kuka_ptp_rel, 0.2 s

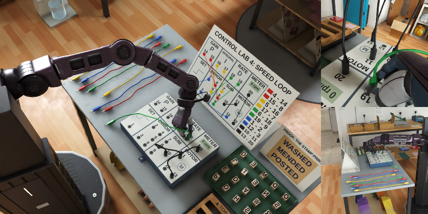R joints -12 96 -126 52 4 66 -31, -213 -620 70, -45 -20 -87, -43 90 2, 0, tips 16 38 102, 13 55 106, 6 38 53, -8 37 47, -18 35 43. Torso joints 582. Base. Camera -690 -292 1170, 49 -21 -85, -39 -92 1

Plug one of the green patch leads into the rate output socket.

PTP_REL {A1 -0.01, A2 0.64, A3 0.06, A4 1.23, A5 -0.19, A6 -0.69, A7 -0.30}
SET_thumb({thumb_x -0.5, thumb_y -1.9, thumb_z 3.1})
SET_index({index_x 0.1, index_y 2.8, index_z 2.5})
